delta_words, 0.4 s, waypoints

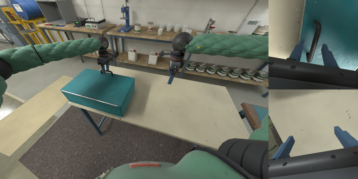R 229 379 479, 0 100 1, 25 0 97, 106. L -230 450 635, -5 98 -17, -29 -17 -94, 46. Base. Head -12 46. Camera 622, 0 72 69, 100 0 0

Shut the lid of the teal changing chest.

L right 2 up 29 away 7 tipaway 0 open 6 B500500500 E500500
